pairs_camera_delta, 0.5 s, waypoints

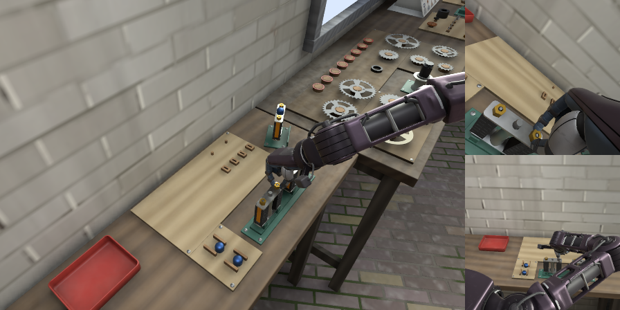R 103 65 740, -1 71 70, -73 -49 48, 2, tips 9 28 104, 16 48 105, 6 38 58, -8 34 53, -18 34 48. Base. Camera 1536, 1 -71 -70

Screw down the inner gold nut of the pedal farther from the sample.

position x=+0 y=+0 z=+0 grip=+7 thumb thumb_x=+4 thumb_y=-5 thumb_z=+0 index index_x=-4 index_y=+6 index_z=+0 middle middle_x=+0 middle_y=+0 middle_z=+0 ring ring_x=+0 ring_y=+0 ring_z=+0 little little_x=+0 little_y=+0 little_z=+0 | base forward=+0 left=+0 turn_left=+0.0
